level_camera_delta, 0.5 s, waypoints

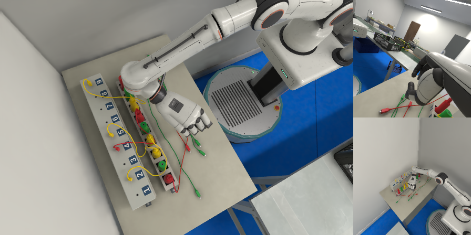R 133 731 221, 43 89 -12, 71 -42 -57, 8, tips 24 46 154, 25 88 157, 9 62 105, -14 57 94, -30 55 85. Base. Camera 891, 7 95 31, 100 -7 0

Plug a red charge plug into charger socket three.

R489568512527447530499t500500500i500500500m500500500r500500500l500500500 B500500500
